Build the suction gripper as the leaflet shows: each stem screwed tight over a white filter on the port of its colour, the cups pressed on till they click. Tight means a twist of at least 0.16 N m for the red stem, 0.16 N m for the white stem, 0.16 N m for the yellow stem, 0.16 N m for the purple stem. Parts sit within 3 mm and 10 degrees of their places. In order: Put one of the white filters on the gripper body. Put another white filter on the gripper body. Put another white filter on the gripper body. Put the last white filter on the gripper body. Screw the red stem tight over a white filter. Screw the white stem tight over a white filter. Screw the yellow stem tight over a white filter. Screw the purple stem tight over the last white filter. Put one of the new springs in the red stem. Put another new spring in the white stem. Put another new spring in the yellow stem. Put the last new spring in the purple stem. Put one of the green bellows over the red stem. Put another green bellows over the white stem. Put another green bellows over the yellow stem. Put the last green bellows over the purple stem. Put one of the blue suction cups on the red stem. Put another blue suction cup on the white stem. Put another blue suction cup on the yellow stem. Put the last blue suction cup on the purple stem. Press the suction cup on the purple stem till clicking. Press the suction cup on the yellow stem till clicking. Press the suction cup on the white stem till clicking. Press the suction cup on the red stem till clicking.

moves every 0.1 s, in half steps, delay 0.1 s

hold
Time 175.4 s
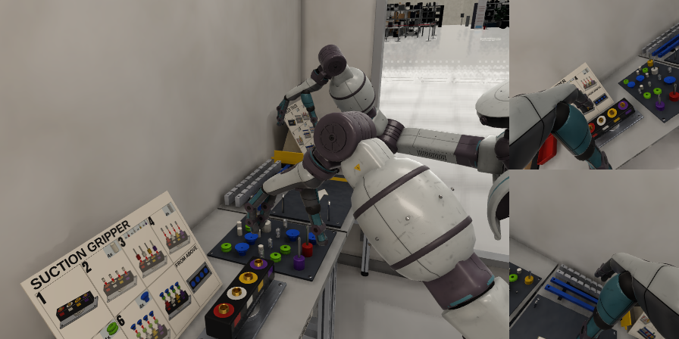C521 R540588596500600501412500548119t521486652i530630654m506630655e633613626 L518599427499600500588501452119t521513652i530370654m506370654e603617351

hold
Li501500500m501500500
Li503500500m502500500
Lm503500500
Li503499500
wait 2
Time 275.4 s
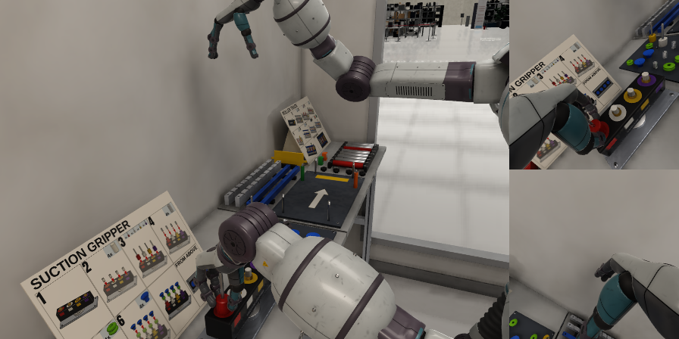C521 R486521557500600501409500541119t521486652i530630654m506630655e586546576 L481638421499600500574500432025t529464653i534414655m507424653e588617341

Lt495508500i500496500m502487501
Lt493507501i499499500m502489501
Lt494503501i499502500m501496501
Lt497500500m500501500
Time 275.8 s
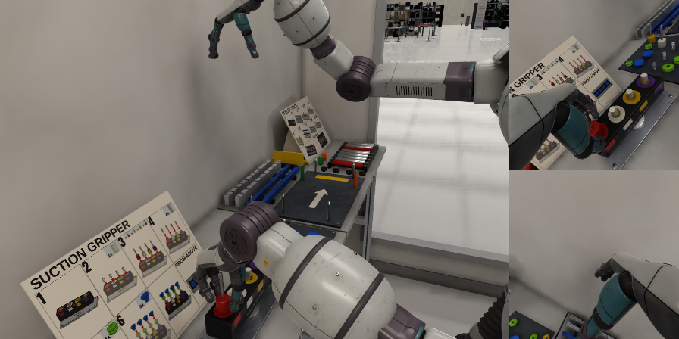C521 R486521558500600501409500541119t521486652i530630654m506630655e586546576 L481637421499600500574500432041t523472653i534411655m509410654e588617341

Lm500502500
hold
Lt499500500
L500496500
L500480500
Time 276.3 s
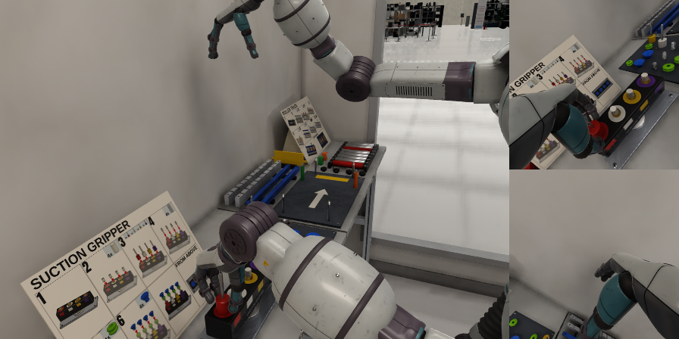C521 R486521558500600501409500541119t521486652i530630654m506630655e586546576 L481637421499600500574500432038t522471653i533412655m509412654e588617341

L501458503
L504438515
L507430535500502500500t500502500i500498500m500498500e463488515
L514450567500506500500e459502533
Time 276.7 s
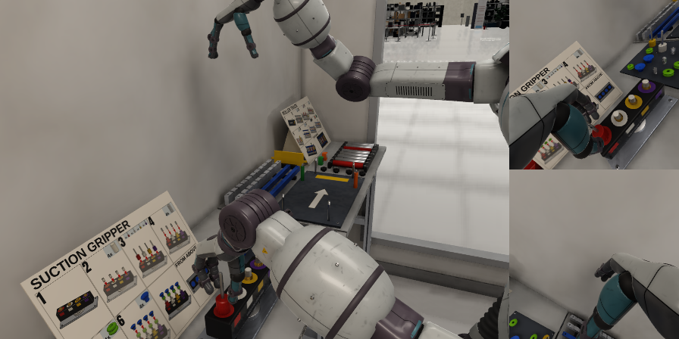C521 R486521557500600501409500541119t521486652i530630654m506630655e586546576 L482630422499600500574501433038t521471653i533413655m509412654e585615340

L519482594501508498500e461514548
L521500606501508498500e465520558
L524504610500508500500e466524564
L524506610500508500500
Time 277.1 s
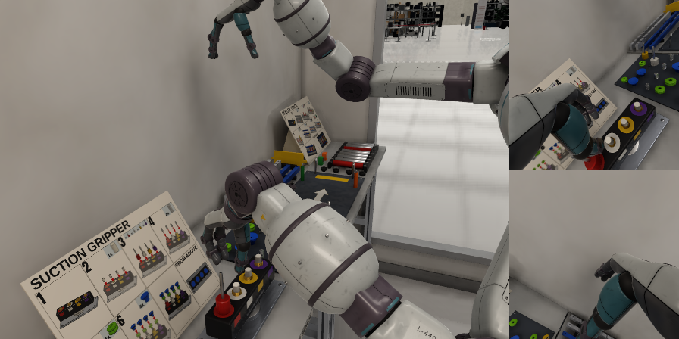C521 R486521558500600501409500541119t521486652i530630654m506630655e586546576 L485623440500600500571500429042t521473653i533411655m509411654e577617349

L525508608500508500500
L522504609502508501500
L524506610502508501500
L525508608500508500500
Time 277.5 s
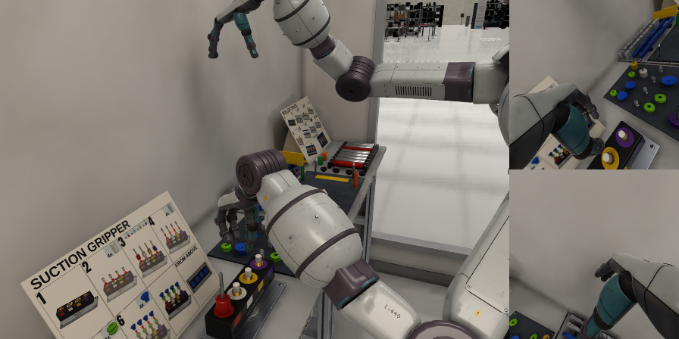C521 R486521557500600501409500541119t521486652i530630654m506630655e586546576 L491625466500600500566500425042t521473653i533411655m509410654e569623368

L525506608500508500500
L524504610502508501500
L524506610502508501500
L523506607500508500500
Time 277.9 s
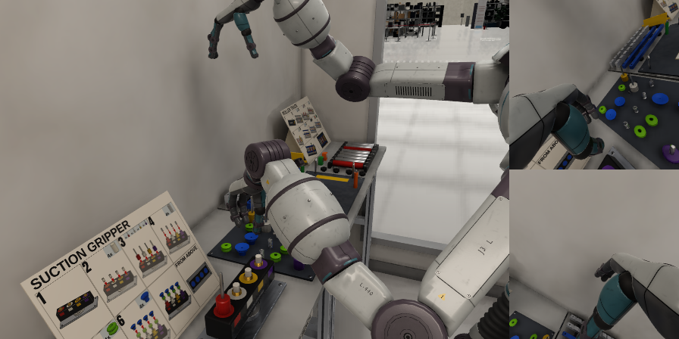C521 R486521558500600501409500541119t521486652i530630654m506630655e586546576 L495626486500600500562500422042t521473653i533411655m509410654e564625380

L523506607500508500500e486512587
L522504609502508501500
L524506610502508501500
L525506608502508501500
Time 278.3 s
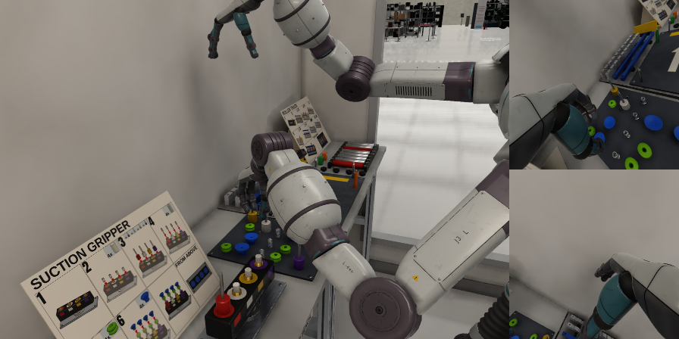C521 R486521558500600501409500541119t521486652i530630654m506630655e586546576 L501628512500600500557500418042t521473653i533411655m509410654e560627403

L524506605502508501500
L523506598502508501500
L519508585501506503500
L512518557500504500500
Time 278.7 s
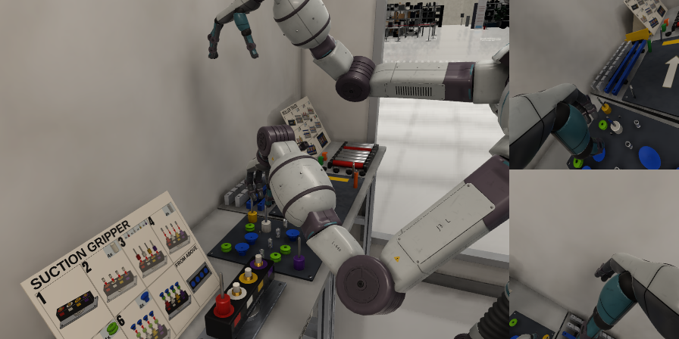C521 R486521558500600501409500541119t521486652i530630654m506630655e586546576 L506629533500600500552500415042t521473653i533411655m509410654e559626420

L506526528
L503520508502500501500
hold
hold
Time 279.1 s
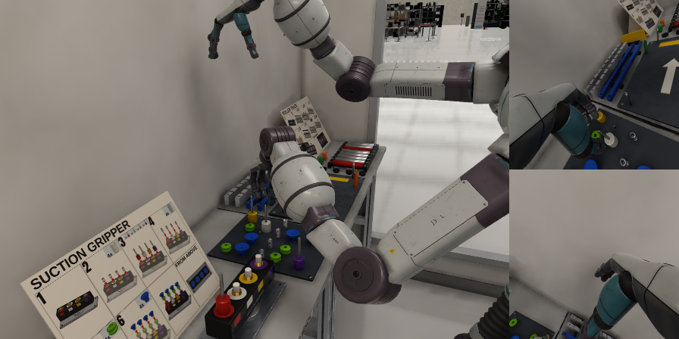C521 R486521558500600501409500541119t521486652i530630654m506630655e586546576 L507633539500600500551500414042t521473653i533411655m509410654e560627422

hold
L500520500
L500540500
L499564497
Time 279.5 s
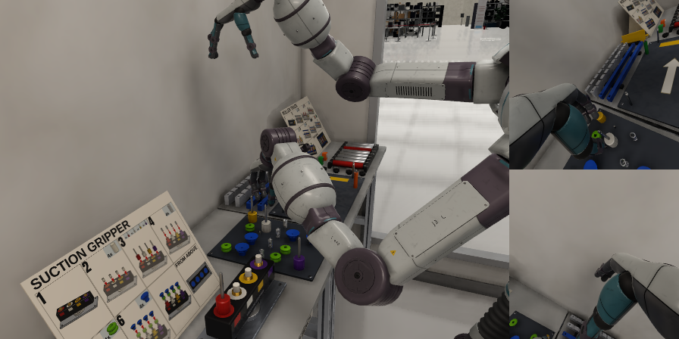C521 R486521558500600501409500541119t521486652i530630654m506630655e586546576 L507635539500600500551500414042t521473653i533411655m509410654e561629421

L499574497
L501576498
L502564501
L500548500
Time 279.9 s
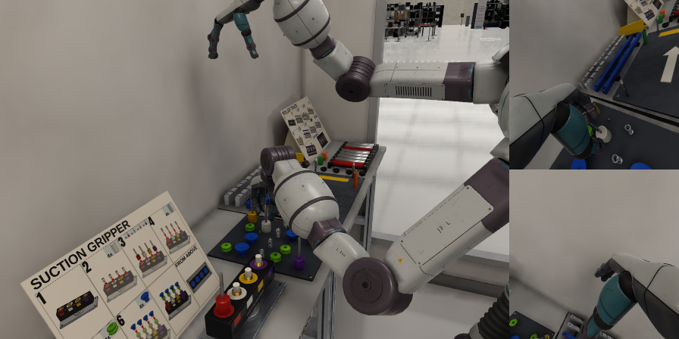C521 R486521557500600501409500541119t521486652i530630654m506630655e586546576 L507650539500600500551500414042t521473653i533411655m509410654e566633419

L500532500
L500518500
hold
hold
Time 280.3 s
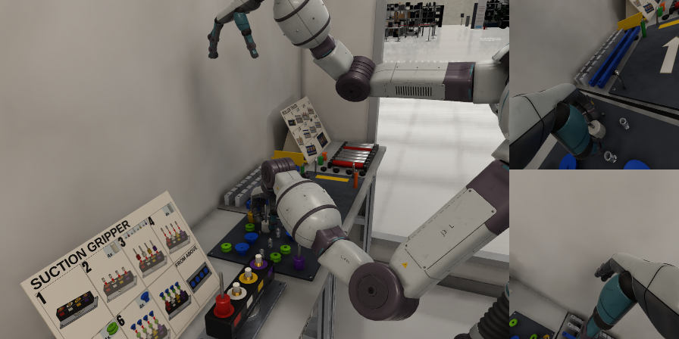C521 R486521558500600501409500541119t521486652i530630654m506630655e586546576 L507656539500600500551500414042t521473653i533411655m509410654e568634418

Lt500498500i500502500m500501500
L500502500t500495500i500505500m500505500
Li500505500
Lt500496500i500505500m500505500
Lt500496500i500505500m500505500
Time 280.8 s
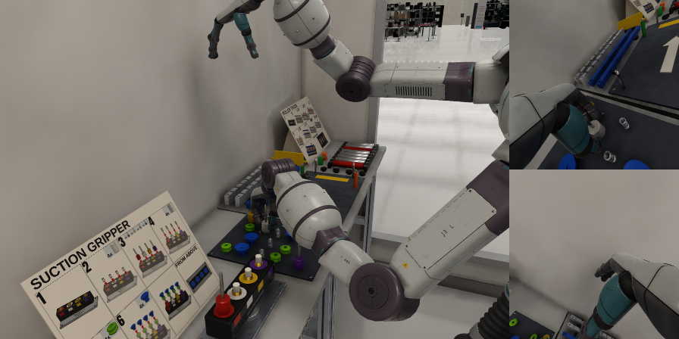C521 R486521558500600501409500541119t521486652i530630654m506630655e586546576 L507657539500600500551500414035t521469653i533415655m509414654e568635418

Li500505500m500505500
Lt500496500i500506500m500505500
Lt500499500i500501500m500505500
Li500502500m501500500
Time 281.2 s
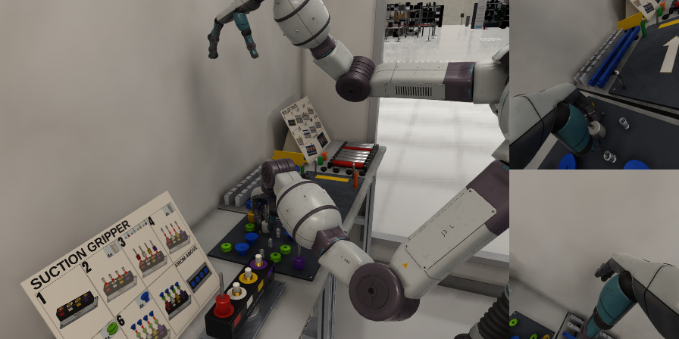C521 R486521558500600501409500541119t521486652i530630654m506630655e586546576 L507656539500600500551500414026t521466653i534420655m509420655e568634418

Lt501489497i499506498m500504498
Lt502478494i499511497m499508496
L500496500
L500478500i498511497m499509497
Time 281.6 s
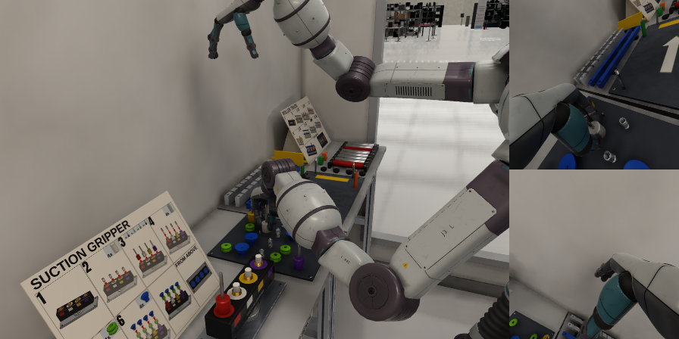C521 R486521558500600501409500541119t521486652i530630654m506630655e586546576 L507656539500600500551500414023t521464653i534421655m509421654e568634418

L500456496t503480494i498512496
L498434486500496500500m500510497
L494422471500488500500t503479494i498513496
L488424447500478500500t504477493i498513496m500510496
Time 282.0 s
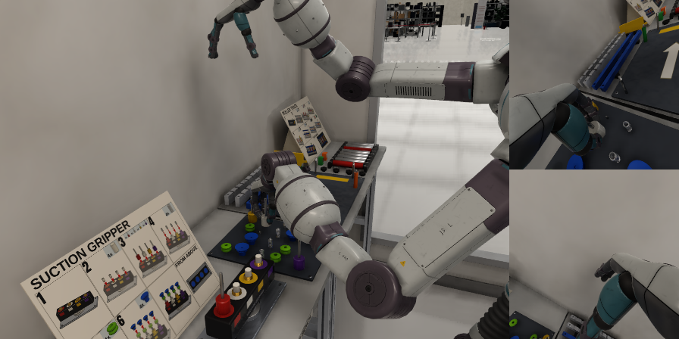C521 R486521558500600501409500541119t521486652i530630654m506630655e586546576 L507646537499600501553501415022t521464653i534421655m508422654e565632417

L485436426498470499500t504474492i497514496m500512495
L484458410498466499500t504472491i497515495
L482476404498464499500
L481488404498462499500
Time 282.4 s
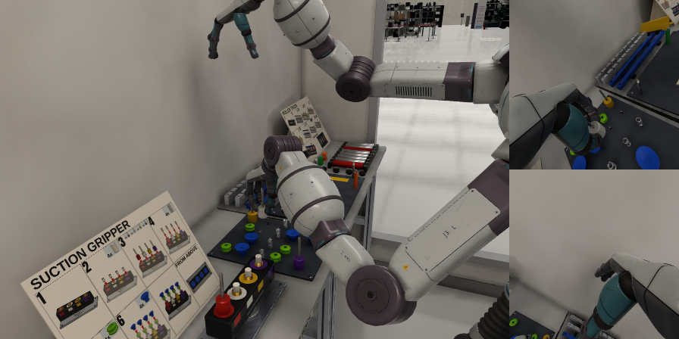C521 R486521558500600501409500540119t521486652i530630654m506630655e586546576 L504634521499600501570501429022t521464653i534421655m509422654e565632408

L481490406498462499500t505473491
L481492406498462499500
L482492404497462501500
L482492404497462501500
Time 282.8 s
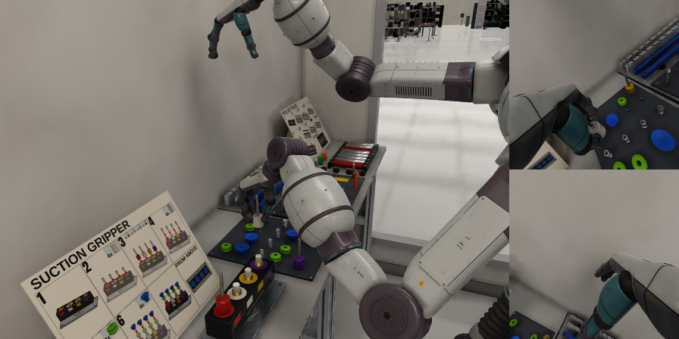C521 R486521558500600501409500540119t521486652i530630654m506630655e586546576 L500632503500600501585501448022t521464653i534421655m509422654e568634400

L482492404498464499500
L482490404498464499500
L482492404498462499500
L481492404496462498500
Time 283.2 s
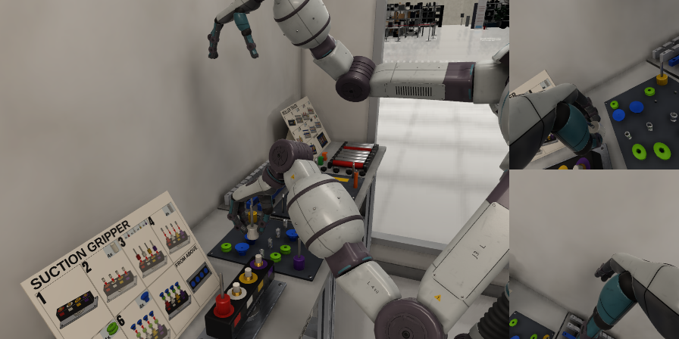C521 R486521558500600501409500540119t521486652i530630654m506630655e586546576 L496630481499600501597501475022t521464653i534421655m509422654e573635388

L482492404496462500500
L481490404497462501500
L482492404498462499500
L482492404498462499500e506492465
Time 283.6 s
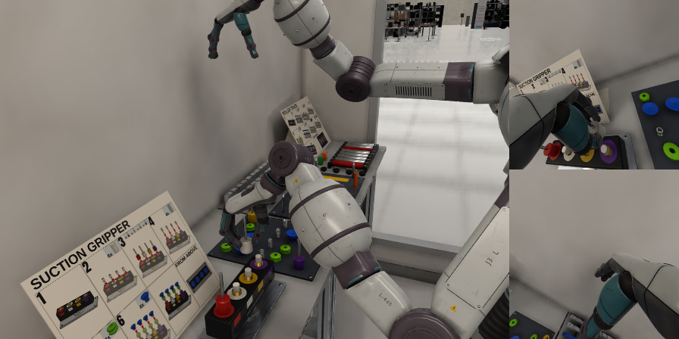C521 R486521558500600501409500541119t521486652i530630654m506630655e586546576 L492628461499600501600501503022t521464653i534421655m509422654e576635381

L481492406497462501500
L482494409496464500500
L484496419496468498500
L488508443498478499500
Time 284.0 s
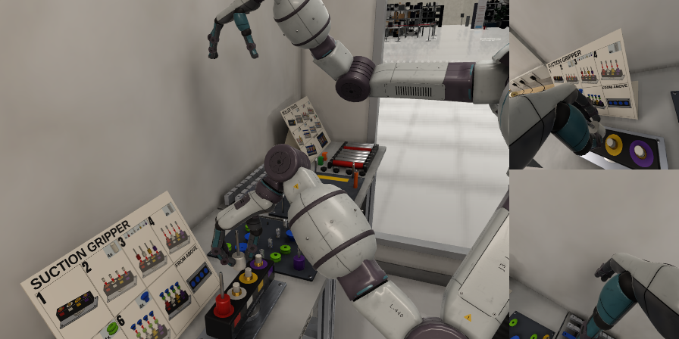C521 R486521557500600501409500540119t521486652i530630654m506630655e586546576 L489626441499600500596500529022t521464653i534421655m509422654e578634375

L494522471498488499500
L498520490
hold
hold
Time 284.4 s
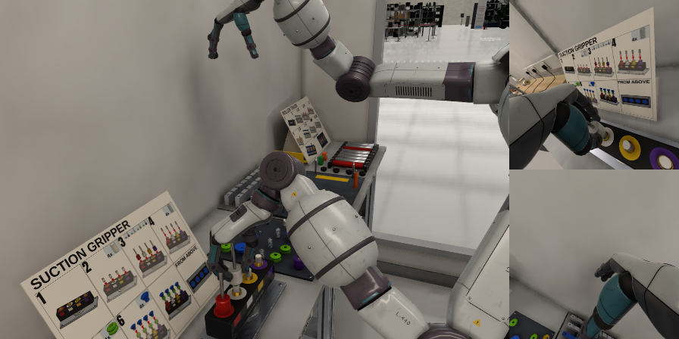C521 R486521557500600501409500541119t521486652i530630654m506630655e586547576 L488629435500600500593500536022t521464653i534421655m509422654e580635374

hold
L501506498
L501512498
L501516498
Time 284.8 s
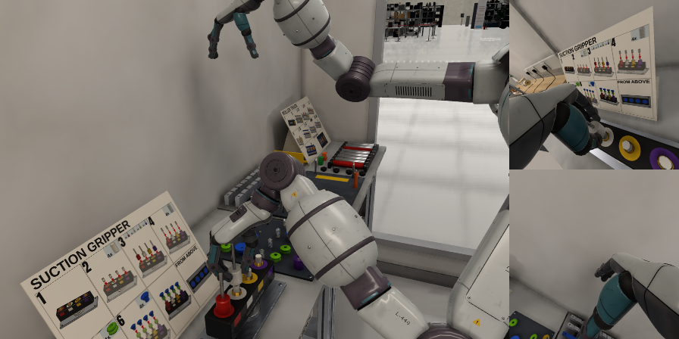C521 R486521558500600501409500541119t521486652i530630654m506630655e586546576 L488629435500600500593500536022t521464653i534421655m509422654e580635374

L500516500
L502518501
L502522501
L500520500
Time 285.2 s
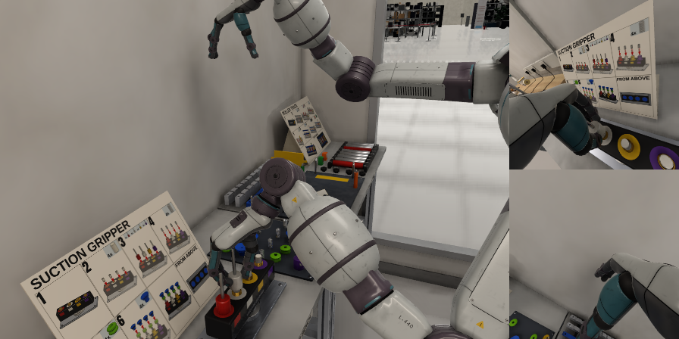C521 R486521558500600501409500541119t521486652i530630654m506630655e586546576 L488633435500600499593500536022t521464653i534421655m509422654e583636373

L500516500
hold
hold
hold
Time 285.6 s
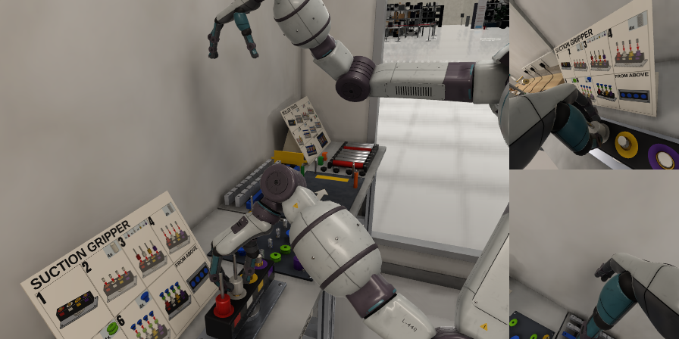C521 R486521558500600501409500541119t521486652i530630654m506630655e586546576 L488636435500600500593500536022t521464653i534422655m509422654e584637373

L498504499500518500500
L498504499500540500500e512482448
L499504497502572501500
L499504497503598499500
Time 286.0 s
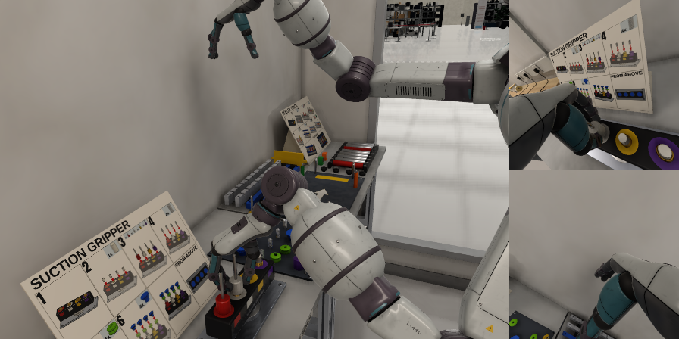C521 R486521558500600501409500540119t521486652i530630654m506630655e586546576 L488636435500600499597501524022t521464653i534422655m509422654e585635368

L499504497503612499500
L499504497503612499500
L501502498504608500500e488438434
L500502500505602498500
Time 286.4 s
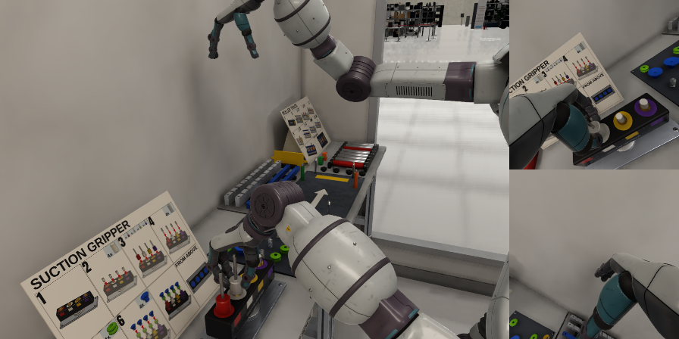C521 R486521557500600501409500541119t521486652i530630654m506630655e586546576 L488636435499600498582500443022t522464653i534421655m509422654e585620345

L500502500504600497500
L500502500504598497500e447450499
L500502500503594499500
L500502500503582499500
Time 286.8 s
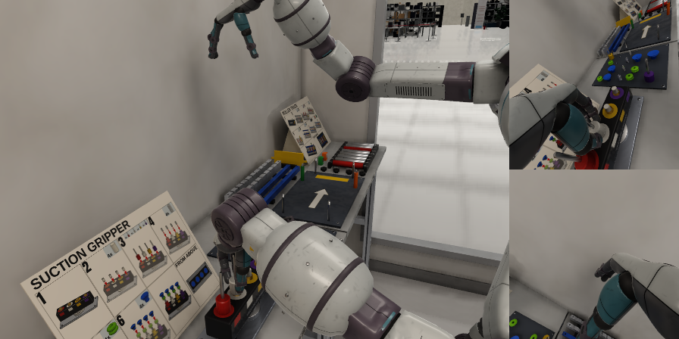C521 R486521557500600501409500541119t521486652i530630654m506630655e586546576 L487636435499600500524500403022t521464653i534421655m509422654e575610344

L500500500501560498500
L500500500499530497500
hold
hold
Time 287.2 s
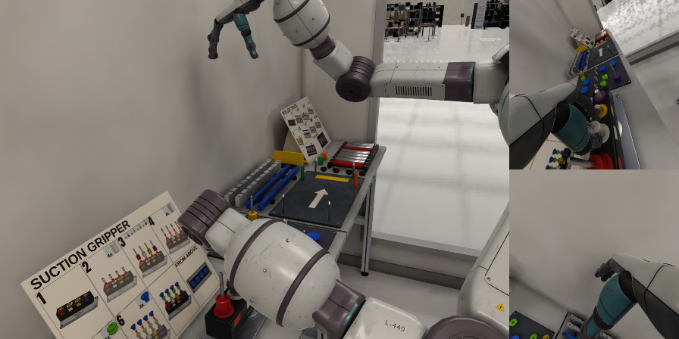C521 R486521558500600501409500541119t521486652i530630654m506630655e586546576 L487636435499600500489500401022t522464653i534421655m509422654e569608348

hold
Lt503484496i499509498m499507498
L503502499500498500500t500499500i500501500m500501500
L503502499500478500500t500501500i500499500m500499500
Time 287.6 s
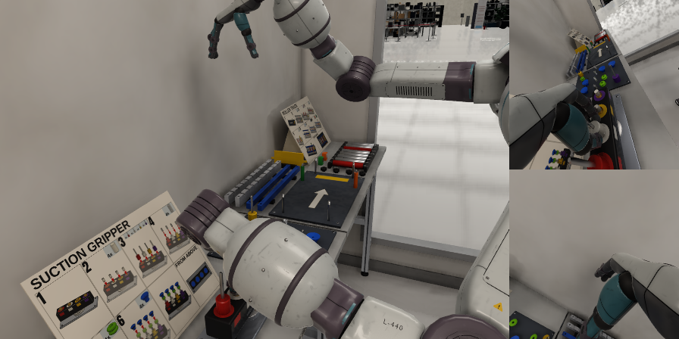C521 R486521558500600501409500541119t521486652i530630654m506630655e586546576 L487636435500600500489500401022t522464653i534421655m509422654e569608349

L501502498500454500500
L501504498500428500500t501500500i500499500m500499500e553528475
L501500498500410500500t501500500i500499500m500499500e561536476
L503500499500402500500t501503500i500497500m500498500
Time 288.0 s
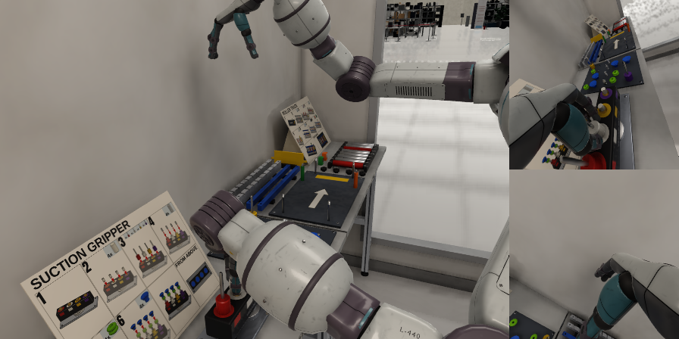C521 R486521558500600501409500541119t521486652i530630654m506630655e586546576 L487636435500600500519500402026t521466653i534420655m509420654e575611345

L500498500499400502500i499497499m500498499e549536495
L500498500498398504500t500502500
L501500503498396504500i500499500e526560546
L501500503498392504500
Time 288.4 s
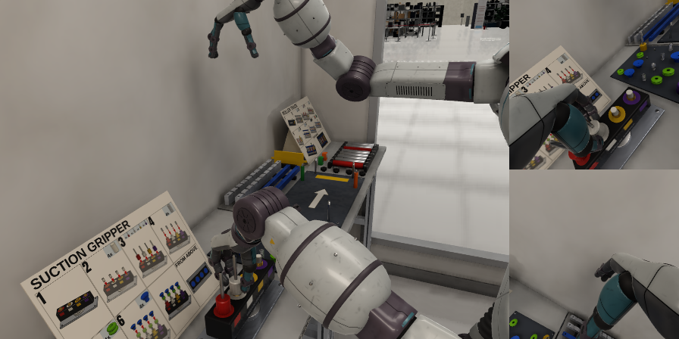C521 R486520557500600501409500540119t521486652i530630654m506630655e586546576 L488636435501600500584500446031t522468653i533416654m509417654e586622347

L498500504497388501500t500499500m500499501
L498496504496396503500t500496500i500502500m500501501
L500496504495416502500t500494500i500505500m500504501
L502498501495442502500i500505500m500505500
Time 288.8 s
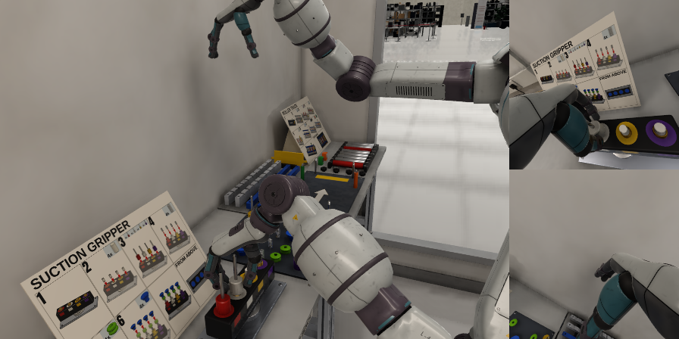C521 R486521558500600501409500541119t521486652i530630654m506630655e586546576 L488636435500600501598500518029t522467653i534417655m509417655e584634366

L500498500497470501500t500501500i500505500m500506500
Lt501496499i499502499m500502499
Lt502484496i499506498m500506497
Lt503473492i498511497m499510495
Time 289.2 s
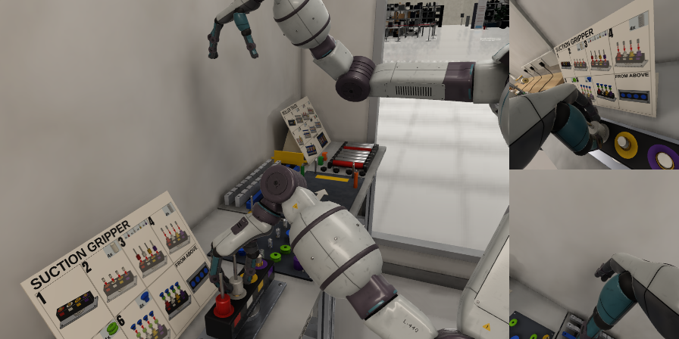C521 R486521558500600501409500541119t521486652i530630654m506630655e586546576 L488636436500600501593500537026t521467654i534420655m509421655e583635370

L500498500498506499500t503470490i498513496m499512495
L498498499498524499500t503470490i498514496m499513495
L496500498500550500500i498515495
L497500496502580501500
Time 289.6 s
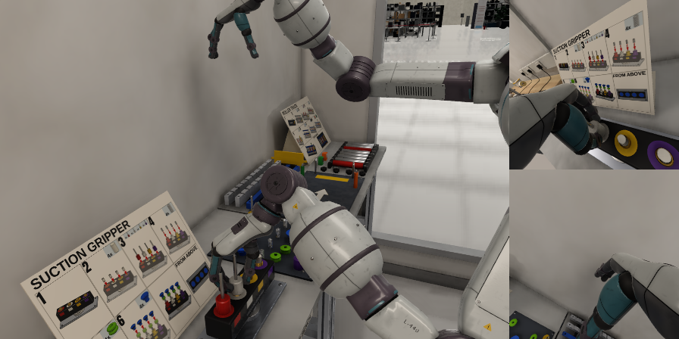C521 R486521558500600501409500541119t521486652i530630654m506630655e586546576 L488636436500600499595500530022t521463653i534421655m508422654e583634368

L499500497502602501500
L499500497504610500500
L499500497504608500500
L499500497504604500500
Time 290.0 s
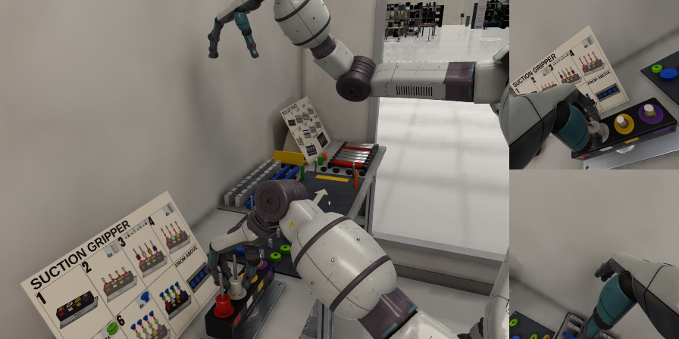C521 R486521557500600501409500540119t521486652i530630654m506630655e586546576 L488636435500600498589500455021t521463653i534421654m508422654e585620345

L499500497505600498500
L498500499505598498500
L498500499504598497500t503473491i497514496m500512495
L498500499503592499500t502486496i499507498m500506498
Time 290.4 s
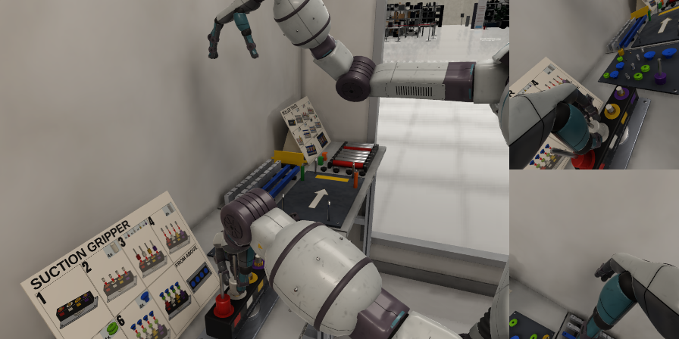C521 R486521558500600501409500541119t521486652i530630654m506630655e586546576 L488636435499600499545500411021t521463653i534421654m508422654e580611341

L500500500503580499500t500501500i501500500m500501500
L500500500501540498500i501500500m500499500
L500500500501488498500t500501500i500499500
L503500499499444497500m500499500e537514474
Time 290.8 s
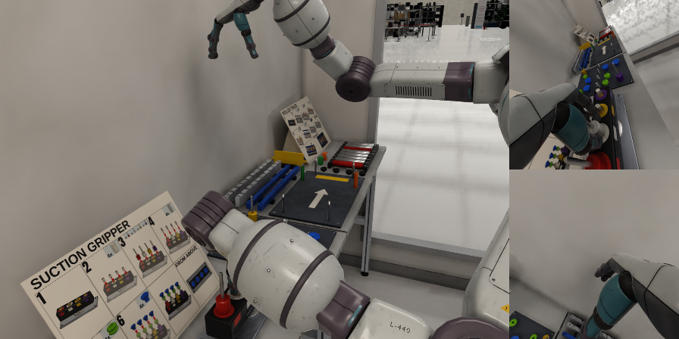C521 R486521558500600501409500541119t521486652i530630654m506630655e586546576 L487636435499600500495500400025t521465653i535420655m508421655e571607346

L503500499498416499500t500501500i499498500m500498500e554524471
L500500500500404500500t500502500i499497500m500497500
L500498500501404503500m500497500e550530484
L502500501499404502500
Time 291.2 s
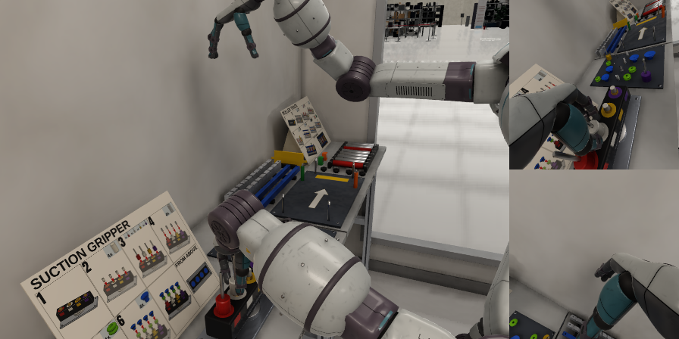C521 R486520557500600501409500540119t521486652i530630654m506630655e586546576 L488636435501600500546499411028t521466653i534417655m508418655e579611341

L501500503499402502500t500501500m500499500e528552529
L496496503498400504500
L499498502496394503500i500501500m501501500
L501500503496390503500t501499500i500502500
